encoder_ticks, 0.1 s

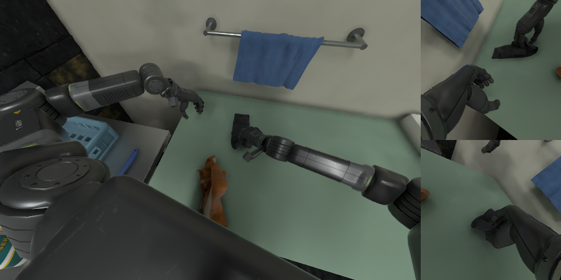R joints 70 26 -99 101 27 -36 53, 457 59 20, 15 18 -97, 62 75 23, 11, tips 16 40 121, 21 64 124, 4 67 124, -13 67 121, -28 68 109. L joints 58 77 -62 117 77 -52 7, 431 298 132, 0 0 -100, -84 54 0, 46, tips 15 -16 124, 21 -77 125, 4 -77 125, -13 -78 121, -28 -80 109. Torso joints 300. Base. Head 26 54. Camera 74 34 579, 50 25 -83, 43 -90 -1
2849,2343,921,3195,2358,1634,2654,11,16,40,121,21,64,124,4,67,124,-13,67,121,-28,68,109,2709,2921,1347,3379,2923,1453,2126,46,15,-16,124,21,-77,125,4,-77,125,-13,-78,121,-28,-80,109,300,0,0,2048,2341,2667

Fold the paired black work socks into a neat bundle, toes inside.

2850,2338,919,3187,2364,1635,2652,0,16,42,120,21,59,123,4,65,124,-13,63,121,-27,65,109,2709,2921,1347,3379,2923,1453,2126,46,15,-16,124,21,-77,125,4,-77,125,-13,-77,122,-28,-80,109,300,0,0,2048,2341,2667
